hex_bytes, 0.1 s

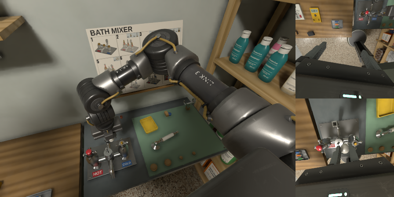R -165 548 327, -5 99 14, 91 -1 41, 24. L -401 229 104, 0 100 0, 100 0 7, 110. Base. Head -27 43. Camera 760, 0 69 73, 100 0 0

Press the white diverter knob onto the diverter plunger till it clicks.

7D576D8A3800800800DE4800800800800800800000800800800800800
